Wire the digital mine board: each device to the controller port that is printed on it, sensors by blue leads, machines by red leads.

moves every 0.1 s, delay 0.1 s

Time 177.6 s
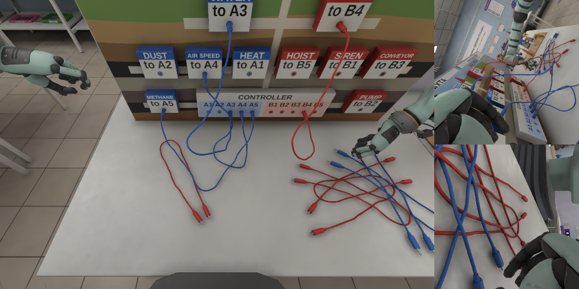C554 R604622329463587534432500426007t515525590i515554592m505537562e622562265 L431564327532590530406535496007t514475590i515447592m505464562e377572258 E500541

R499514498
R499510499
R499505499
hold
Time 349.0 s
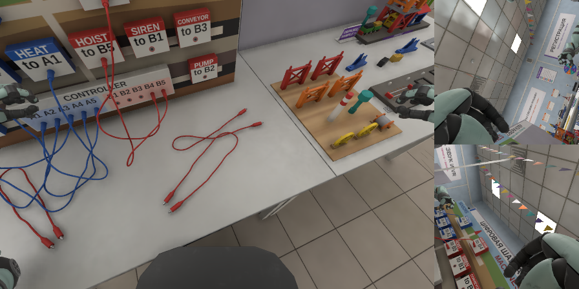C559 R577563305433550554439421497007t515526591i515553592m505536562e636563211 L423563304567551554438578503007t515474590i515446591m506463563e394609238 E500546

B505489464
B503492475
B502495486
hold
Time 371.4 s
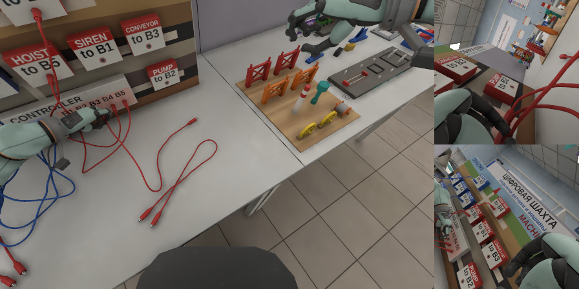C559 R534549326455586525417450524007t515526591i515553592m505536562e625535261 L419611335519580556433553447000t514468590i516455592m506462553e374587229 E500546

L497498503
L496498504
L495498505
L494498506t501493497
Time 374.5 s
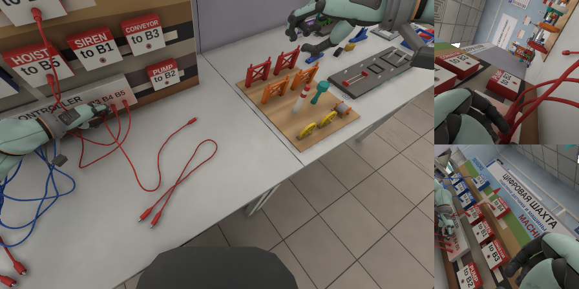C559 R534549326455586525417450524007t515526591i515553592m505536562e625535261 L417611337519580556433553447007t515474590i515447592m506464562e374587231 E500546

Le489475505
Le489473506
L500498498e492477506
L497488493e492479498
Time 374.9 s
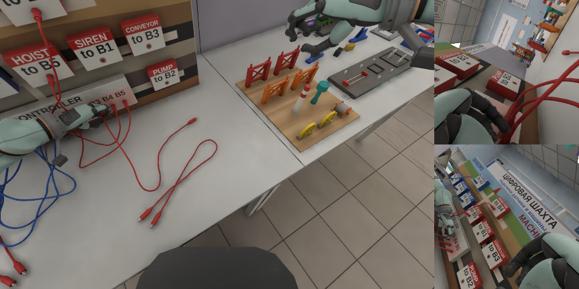C559 R534549326455586525417450524007t515526591i515553592m505536562e625535261 L417611337519580556433553447007t515474590i515447592m506464562e371578232 E500546

L494477485e492478489
L504473473e490468481
L519473462
L530477458
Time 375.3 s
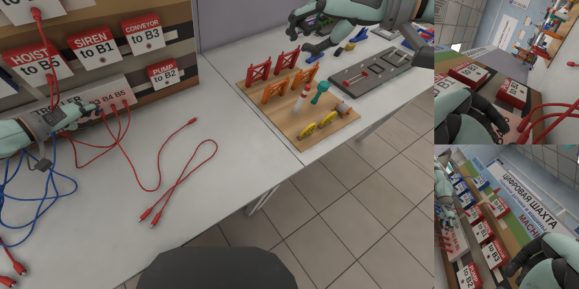C559 R534549326455586525417450524007t515526591i515553592m505536562e625535261 L419601326519580556433553447007t515474590i515447592m506464562e366560225 E500546

L535480459500500500500
L535482461
L535483463
L529485469
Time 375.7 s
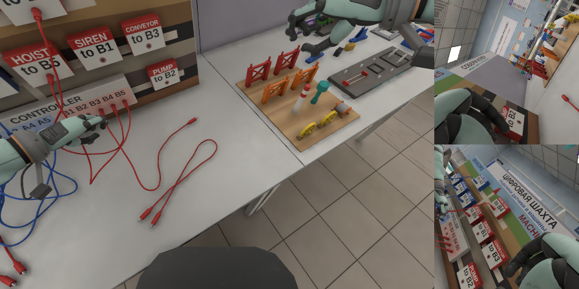C559 R534549326455586525417450524007t515526591i515553592m505536562e625535261 L432594311518580557433552447007t515474590i515447592m506464562e366538225 E500546

L520488476
L510492486
L503496494
hold
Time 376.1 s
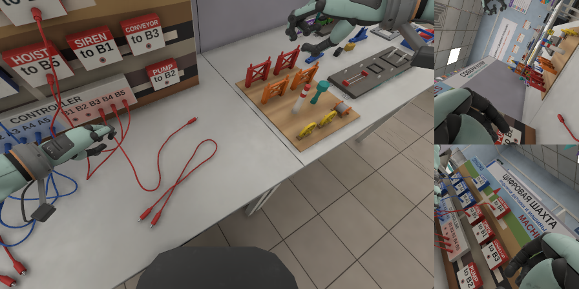C559 R534549326455586525417450524007t515526591i515553592m505536562e625535261 L440590303519580556433553447007t515474590i515447592m506464562e367533223 E500546

hold
hold
hold
hold
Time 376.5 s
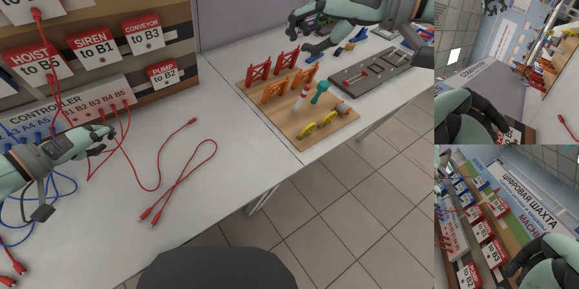C559 R534549326455586525417450524007t515526591i515553592m505536562e625535261 L440590303519580556433553447007t515474590i515447592m506464562e367533223 E500546

L500498499
R506501496502499501500 L498495500501502499500
R517505490506499503500 L494488500504506498500
R529508484510499506500 L489481500507510497500
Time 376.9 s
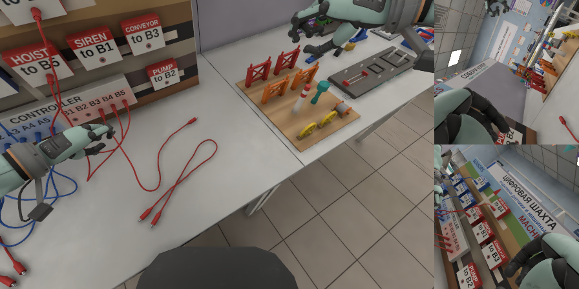C559 R537550325454585527418448522007t515526591i515553592m505536562e626536260 L440589303521579557433554450007t515474590i515447592m506464562e367534221 E500546

R539511478512498508500 L485476500510513496500
R542513477512498508500e510485449 L483474500510515495500e503574474
R538514479511498507500e499464457 L483475501509515494500
R535513482510499508500e490454469 L484476502508514492500
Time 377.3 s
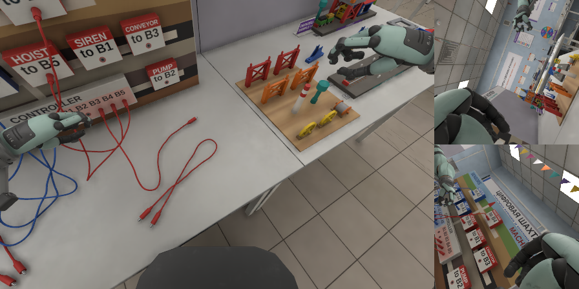C559 R553555317445573540424436511007t515526591i515553592m505536562e632533240 L433578304538569562428564472007t515474590i515447592m506464562e366559208 E500546

R538513482510500510500e487460480 L483476503507515491500
R544513480511500511500 L481473503507516491500
R540511481510501510500 L484474502506514491500
R532509484507501508500 L489480500504510493500
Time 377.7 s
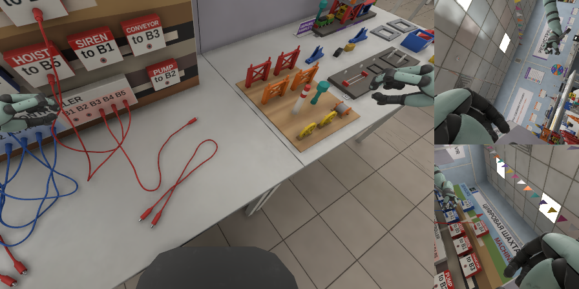C559 R572562309434555552435424499007t515526591i515553592m505536562e627516229 L425566306562554557435576499007t515474590i515447592m506464562e370576214 E500546

R520505489504500505500 L494488500502506496500
L498494499
R501499498 L499498499
hold
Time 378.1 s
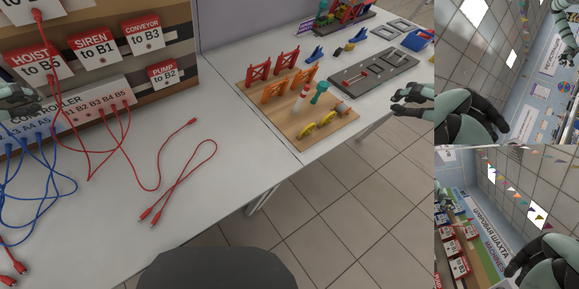C559 R576563306432550554439421496007t515526591i515553592m505536562e627516228 L423563306567550554438579503007t515474590i515447592m506464562e369577216 E500546

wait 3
R501499500
hold
R500499499
hold
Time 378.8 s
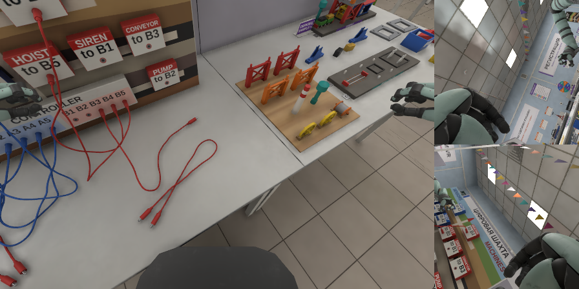C559 R577563307432550553439421496007t515526591i515553592m505536562e627516228 L423563306567551554438579503007t515474590i515447592m506464562e369577216 E500546

hold
B500500501
B499501507
B498503517
B496504528
R498498498 B495505538
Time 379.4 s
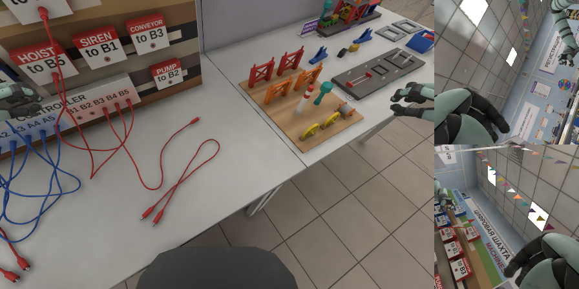C559 R576564306432550553439421496007t515526591i515553592m505536562e626516229 L423563306567551554438578503007t515474590i515447592m506464562e368577214 E500546

B494507548
B493508556
B491509563
B490509568
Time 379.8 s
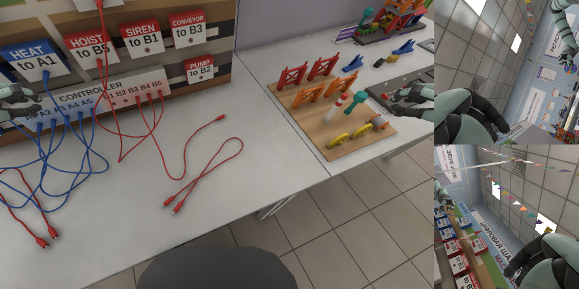C559 R577563306432550553439421496007t515526591i515553592m505536562e627516228 L423563306567551554438579503007t515474590i515447592m506464562e369577216 E500546

B490510573
B490510575
B490511577
B490511576
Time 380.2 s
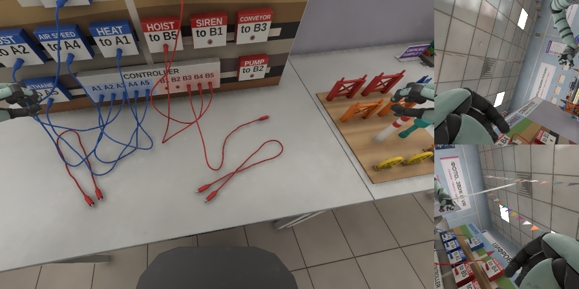C559 R577563306432550553438421496007t515526591i515553592m505536562e626516232 L423563306567550554438579503007t515474590i515447592m506464562e369577212 E500546

B490510575
B490509572
B491509567
B492509559
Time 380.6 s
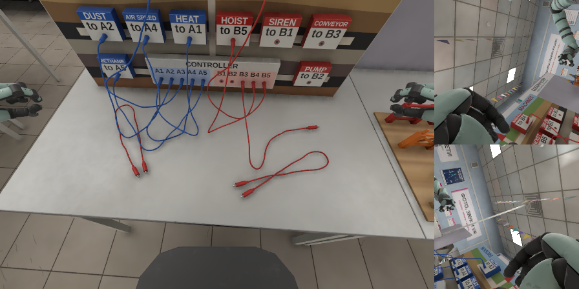C559 R577563306432550553438421496007t515526591i515553592m505536562e628516228 L423563306567550554438579503007t515474590i515447592m506464562e370577216 E500546

B493507552
B494506544
B496505534
B497503523
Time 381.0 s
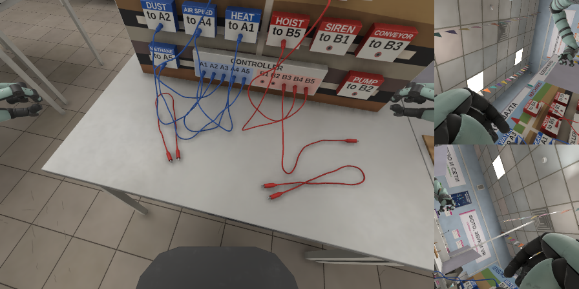C559 R577563306432550553438421496007t515526591i515553592m505536562e628516228 L423563306567550554438579503007t515474590i515447592m506464562e370577216 E500546

B498502513
hold
hold
hold
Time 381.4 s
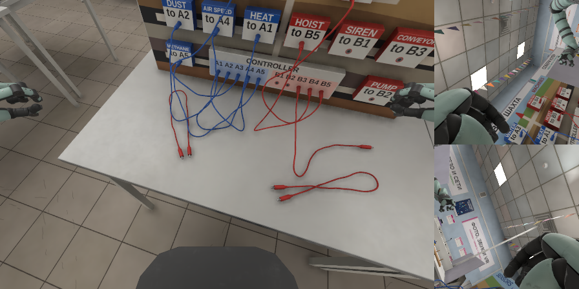C558 R577563307432550553438421496007t515526591i515553592m505536562e627516228 L423563306567550554438579503007t515474590i515447592m506464562e370577216 E500546

hold
hold
hold
Re503505498
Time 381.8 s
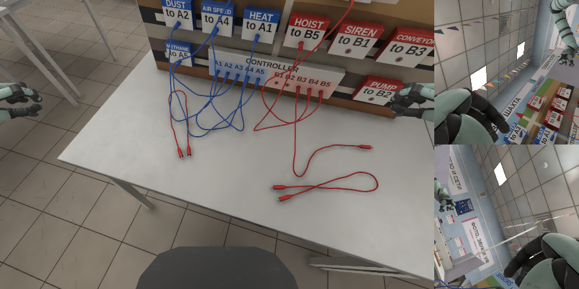C559 R577563306432550553439421496007t515526591i515553592m505536562e627516228 L423563306567551554438579503007t515474590i515447592m506464562e369577216 E500546

Re505509495
Re505510495
Re505510496
hold
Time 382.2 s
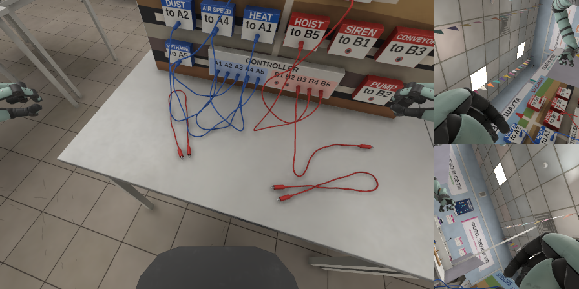C559 R577563306432550554439421496007t515526591i515553592m505536562e629519227 L423563306567551554438579503007t515474590i515447592m506464562e369577216 E500546

Re503508497
hold
Re503509497
hold
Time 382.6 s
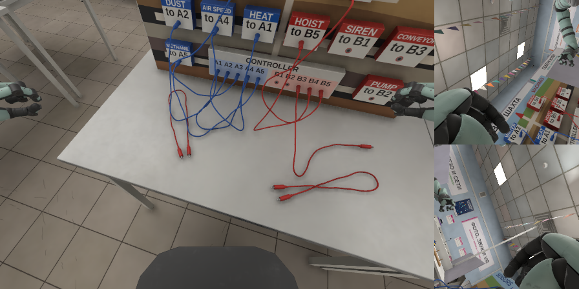C559 R577563306432550553439421496007t515526591i515553592m505536562e630522225 L423563306567551554438579503007t515474590i515447592m506464562e369577216 E500546

Re503508497
Re503509497
Re503509497
hold
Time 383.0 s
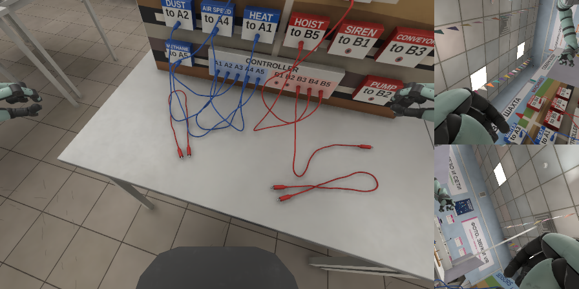C559 R577564306432550553439421496007t515526591i515553592m505536562e631525223 L423563306567551554438579503007t515474590i515447592m506464562e369577216 E500546

R502500500500503498500e501506494
R507504502500510494500
R511507503499517491500
R514510503498523488500
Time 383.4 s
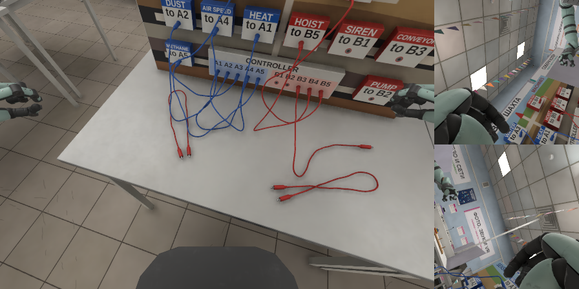C559 R579565307441554560434425503007t515526591i515553592m505536562e632528219 L423563306567551554438579503007t515474590i515447592m506464562e369577216 E500546

R515512505496526487500
R515513506495526487500
R516513507494526487500
R516514508492526488500
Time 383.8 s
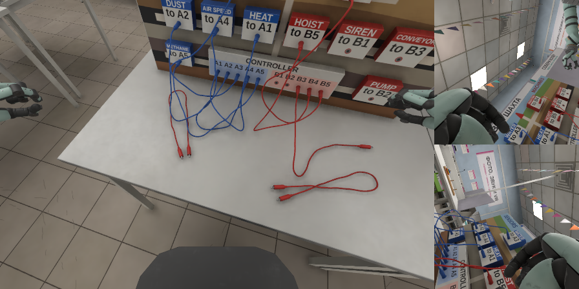C558 R587572311479566572428440535007t515526591i515553592m505536562e630528209 L423563306567550554438579503007t515474590i515447592m506464562e369577216 E500546

R516515508491526489500
R516515508489527490500e506530502
R516516508488526491500e506513518
R517516509488527492500e506491533
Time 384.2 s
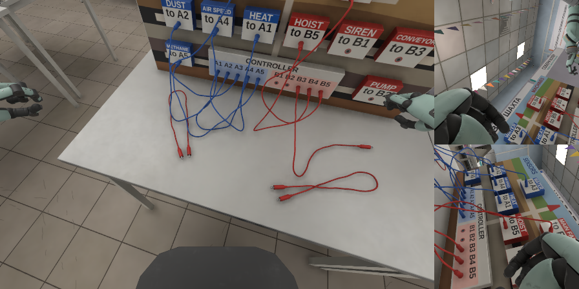C558 R596581315521578558444461573007t515526591i515553592m505536562e631538209 L423563306567551554438579503007t515474590i515447592m506464562e369577216 E500546

R517517510488527493500e505476544
R517518511488527494500e501471553
R517522511487527496500e497476559
R517528511486527498500
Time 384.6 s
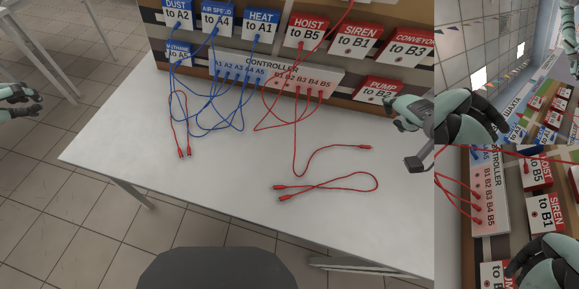C559 R604589318544584532472479594007t515526591i515553592m505536562e633530223 L423563306567551554438579503007t515474590i515447592m506464562e370577216 E500546

R517534511487525499500
R515542509489522500500
R511541507492516501500
R506534504496509500500e493511530
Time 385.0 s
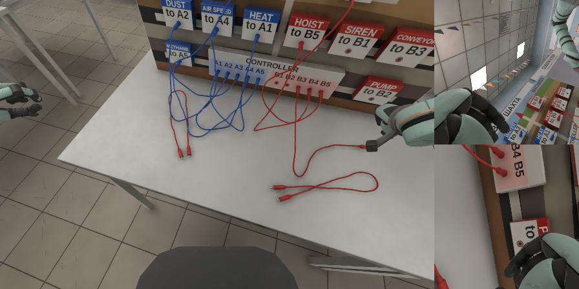C559 R611608321550587497509498600007t515526591i515553592m505536562e627526252 L423563306567551554438579503007t515474590i515447592m506464562e370577216 E500546

R502522501498504500500e496512518
R500510499
hold
hold
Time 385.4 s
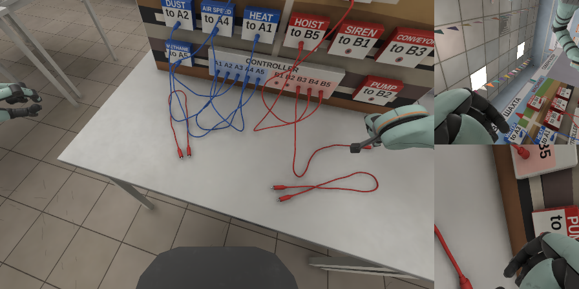C559 R612614322550586493512500599007t515526591i515553592m505536562e626529257 L423563306567551554438579503007t515474590i515447592m506464562e369577216 E500546

hold
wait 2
R501498500
hold
hold
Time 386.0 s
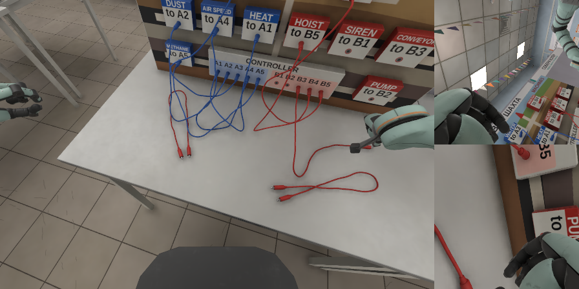C559 R612614322550587494512500599007t515526591i515553592m505536562e626529257 L423563306567551554438579503007t515474590i515447592m506464562e370577216 E500546

R500512499
R499525499501499500500
R499526499
R500521499
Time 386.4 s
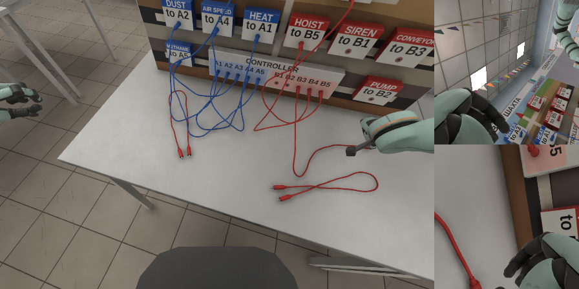C559 R611622322550586495511500599007t515526591i515553592m505536562e625533261 L423563306567551554438579503007t515474590i515447592m506464562e370577216 E500546

R500515499
R500511499
R500506499
hold
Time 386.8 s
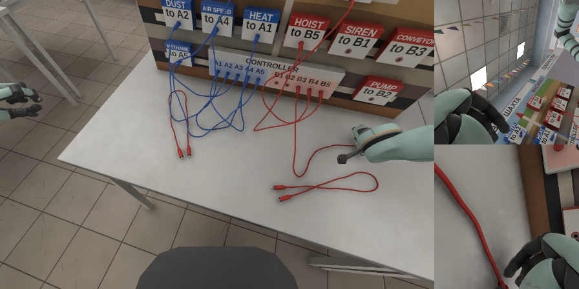C559 R611628322550586495511500599007t515526591i515553592m505536562e624536264 L423563306567551554438579503007t515474590i515447592m506464562e370577216 E500546

hold
Rt500502500i500497500
Rt500504500i500495500
hold
Ri501495500
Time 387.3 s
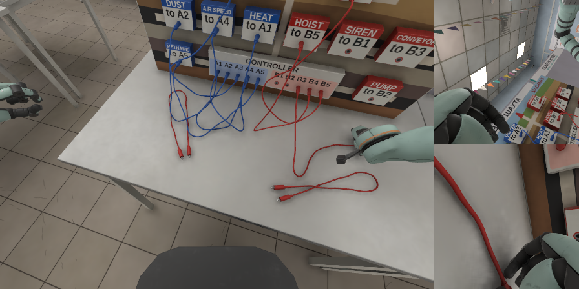C559 R611629322550587495511499599003t514528590i515551591m505536562e624536264 L423563306567550554438579503007t515474590i515447592m506464562e370577216 E500546

Rt500502500i500495500
Rt500502500
Rt500503500i500496500
Rt501499500i500500501
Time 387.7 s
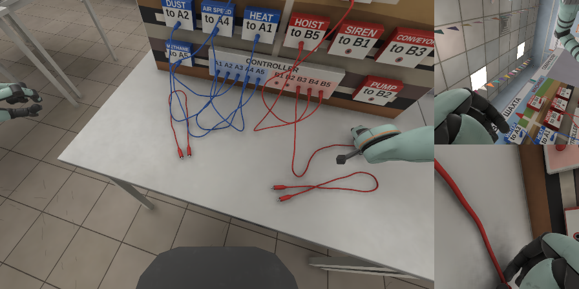C559 R611628322550587495511499599000t514530590i516547591m505536562e624536264 L423563306567550554438579503007t515474590i515447592m506464562e370577216 E500546

Rt501504498i501496498m500500499
Rt502508495i502492495m500500497
R501499498t501512494i502489494
R500491498t501511494m500500497
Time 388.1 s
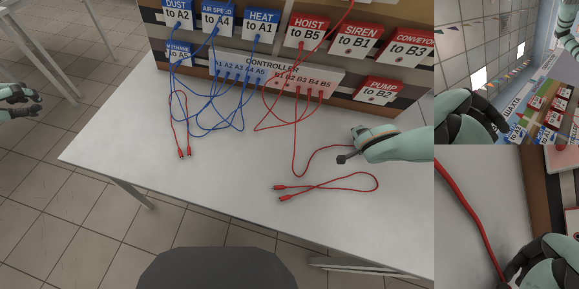C559 R611628322550587495511499599000t515531590i517545591m505536561e624536264 L423563306567550554438579503007t515474590i515447592m506464562e370577216 E500546

R500481498m500500497
R501469499t501507496i501493496
R501462499t501504498i500495498m500500497
R500464499t500505498e503484485
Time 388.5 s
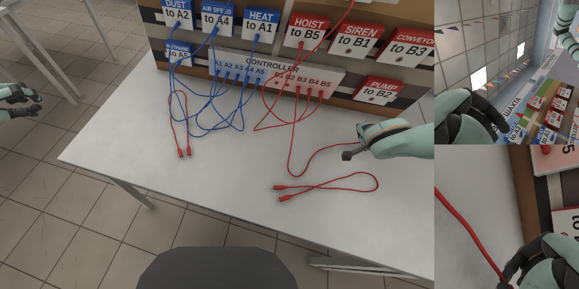C559 R612619322550587495511499599000t515532590i518544591m505537557e626531257 L423563306567550554438579503007t515474590i515447592m506464562e370577216 E500546

R500470499t501506497i499494497m500500498
R500482500t501506498m500500498
Rt501505498i501495497
Rm500501498
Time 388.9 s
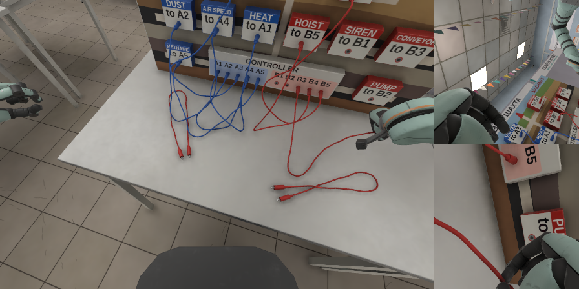C559 R611609322550587495511499599000t514531590i516545592m505537554e627528254 L423563306567550554438579503007t515474590i515447592m506464562e370577216 E500546

hold
hold
R498483497504493501500
R497469497508486502500
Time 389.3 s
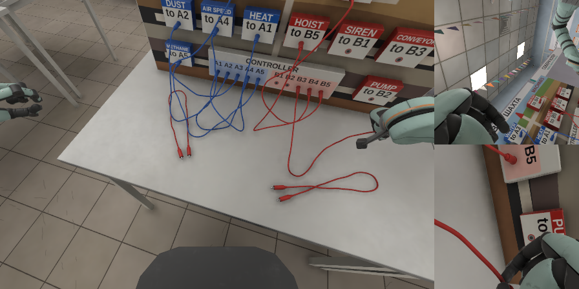C559 R611609322550587495511500599000t514531590i516545592m505538553e627528254 L423563306567551554438579503007t515474590i515447592m506464562e369577216 E500546

R496468495511480504500t502506497i501494497
R496472495513476506500t501507496i501493496
R496475497514474507500t502508496i502492495
R496478498514473508500t502509495
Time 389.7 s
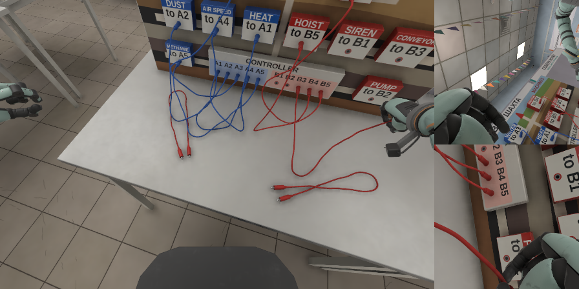C558 R609596322542588522483484597000t514531590i516545592m505538553e632527234 L423563306567550554438579503007t515474590i515447592m506464562e370577216 E500546

R497481499512473510500t502511495i502490494
R498481500511473511500t502512494i502489493
R498481502510473512500
R500482504509474512500i502489493
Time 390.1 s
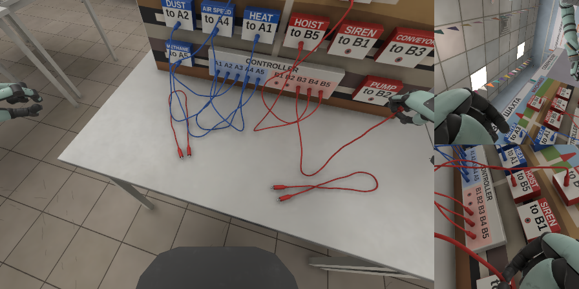C558 R606586323510584553448459575000t514532590i516545592m505538553e632528218 L423563306567550554438579503007t515474590i515447592m506464562e369577216 E500546

R501482509508474513500
R503483515507473514500
R506485526505475513500
R508486536503480511500
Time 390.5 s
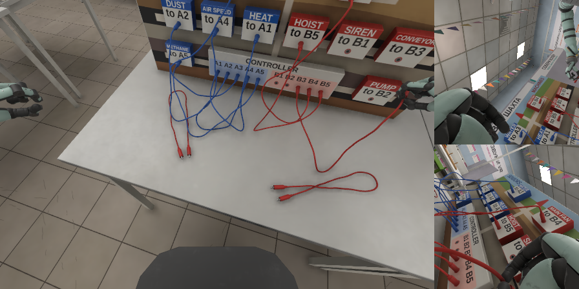C558 R606580328476577559434443548000t514532590i516545592m505538553e632529227 L423563306567550554438579503007t515474590i515447592m506464562e369577216 E500546

R508490534502488507500
R506494526501495504500
R503496513
hold
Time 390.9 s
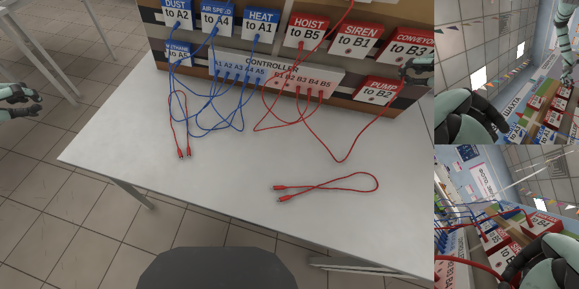C559 R609576341456572554432434532000t514532590i516545592m505538553e629529249 L423563306567551554438579503007t515474590i515447592m506464562e369577215 E500546

Rt502510495i502490494
Rt501506497i501494497
R500499500t501505497
hold
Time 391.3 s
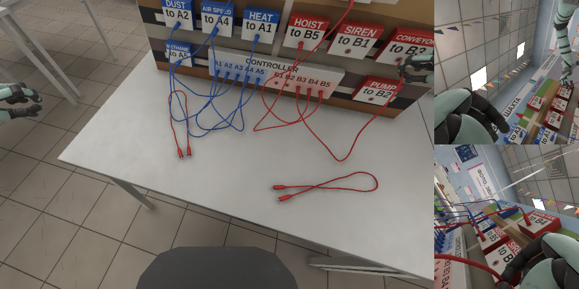C558 R609576343455571554433433532000t514532590i516545592m505538553e628529250 L423563306567551554438579503007t515474590i515447592m506464562e369577216 E500546

hold
hold
hold
hold
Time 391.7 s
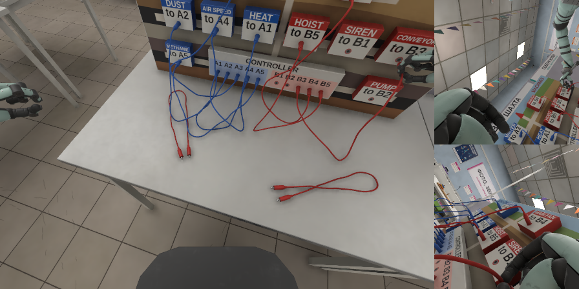C559 R609576343455571554433434532000t514531590i516544592m505538553e628529250 L423563306567551554438579503007t515474590i515447592m506464562e369577216 E500546

hold
hold
R501499502
R502499505
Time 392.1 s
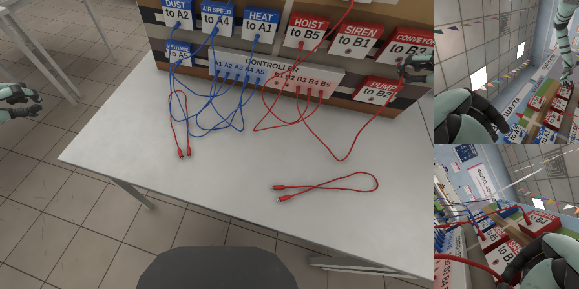C559 R609576343455571554433434532000t514531590i516544592m505538553e628529250 L423563306567551554438579503007t515474590i515447592m506464562e369577216 E500546

R502499505
R502499505
R503498507
R505497509
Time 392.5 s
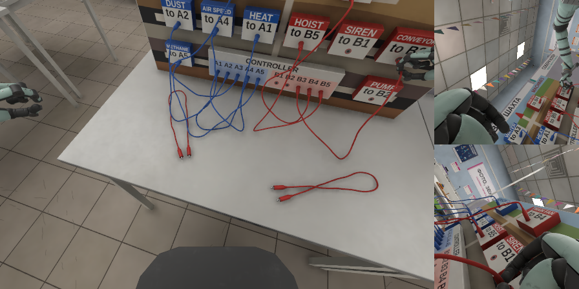C559 R610576346455571554433433532000t514531590i516544592m505538553e628530253 L423563306567551554438579503007t515474590i515447592m506464562e369577216 E500546

R505497509t501507497
R503499510t501508497i502493496
Rt501509496i502492495
Rt500511495i501490494
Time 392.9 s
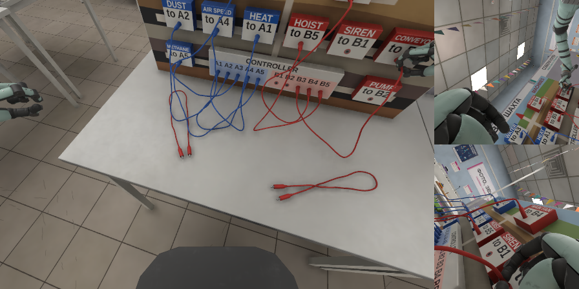C558 R612576350455571554433434532000t517531590i518544592m505538553e626532259 L423563306567550554438579503007t515474590i515447592m506464562e370577217 E500546

Rt500512495
R503498504i502489494
hold
hold
